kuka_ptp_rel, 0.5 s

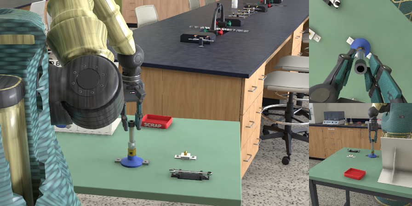R joints 139 -15 -19 123 -126 30 115, 606 -290 1009, 0 0 -100, -18 98 0, 31. Torso joints 740. Camera -848 -328 1575, 95 -3 -32, -3 -100 0

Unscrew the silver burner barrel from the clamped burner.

PTP_REL {A1 0.41, A2 1.36, A3 1.04, A4 -0.01, A5 -2.22, A6 -1.18, A7 14.35}
GRIP(0.0)
